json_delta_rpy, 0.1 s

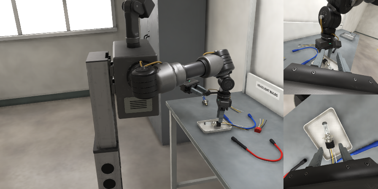R 505 98 59, -11 2 -99, 21 98 0, 51. L 432 179 184, 57 -80 -21, -81 -58 0, 39. Base. Camera -18 -1238 763, 7 93 -37, 99 -10 -5

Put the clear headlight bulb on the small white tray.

{"right": {"position": {"x": 0.8, "y": -0.2, "z": 12.8}}}
